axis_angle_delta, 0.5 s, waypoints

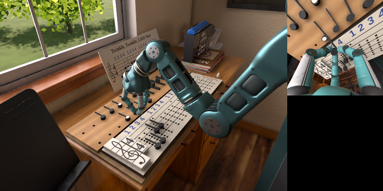R 377 -291 85, 2 -1 -100, -92 38 -2, 14, tips 0 -16 152, 13 7 151, -13 8 152. Base. Camera 432 315 528, -11 -84 -53, -99 15 -3

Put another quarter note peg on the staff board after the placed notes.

position: -9.9 0.4 -0.8; rotation: -0.02 0.02 1.00 0.5; gripper: 0.1; thumb: 0.0 1.1 -0.5; index: -1.3 -0.7 -0.7; middle: 1.4 -0.8 -0.8
base: 0.0 0.0 0.0
